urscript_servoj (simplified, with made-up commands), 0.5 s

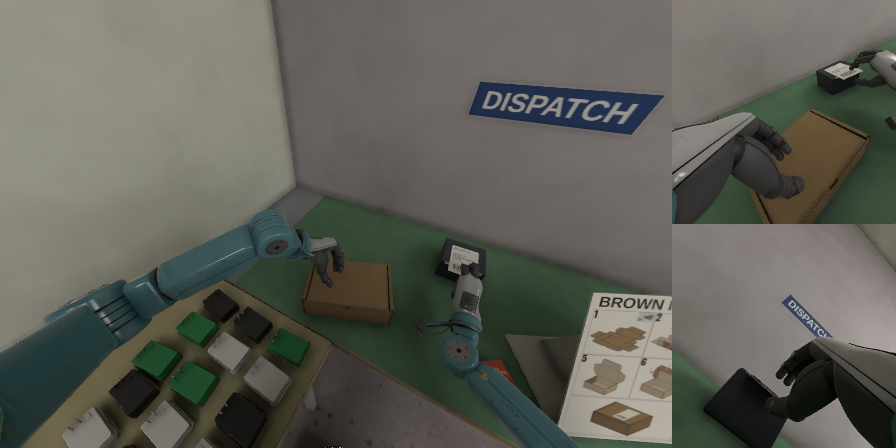R joints 15 27 -40 88 -82 -58 111, 566 -286 84, 83 -31 -47, 44 -16 88, 29, tips 15 25 124, 21 69 126, 4 69 125. L joints 53 34 -56 108 48 -68 50, 487 61 135, -18 -32 -93, -95 29 8, 36, tips 15 -20 125, 21 -71 126, 4 -72 126. Torso joints 317. Base. Camera 148 11 601, 75 10 -66, 13 -99 0
right: servoj([0.2676, 0.4763, -0.6927, 1.5329, -1.4296, -1.0177, 1.9288])
right: rq_move(177)
right: set_thumb([0.015, 0.025, 0.124])
right: set_index([0.021, 0.069, 0.126])
right: set_middle([0.004, 0.069, 0.125])
left: servoj([0.9276, 0.5891, -0.9829, 1.8785, 0.8447, -1.1926, 0.8733])
left: rq_move(158)
left: set_thumb([0.015, -0.020, 0.125])
left: set_index([0.021, -0.071, 0.126])
left: set_middle([0.004, -0.072, 0.126])
set_torso([0.317])
set_base([0.000, 0.000, 0.0000])

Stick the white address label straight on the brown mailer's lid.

right: servoj([0.3389, 0.4598, -0.6844, 1.4339, -1.4191, -0.9658, 1.9587])
right: set_thumb([0.015, 0.024, 0.125])
right: set_middle([0.004, 0.068, 0.125])
left: servoj([1.0658, 0.6269, -1.0112, 1.6315, 1.2572, -1.0853, 0.0064])
left: rq_move(177)
left: set_thumb([0.015, -0.024, 0.125])
left: set_index([0.021, -0.070, 0.126])
left: set_middle([0.004, -0.069, 0.125])
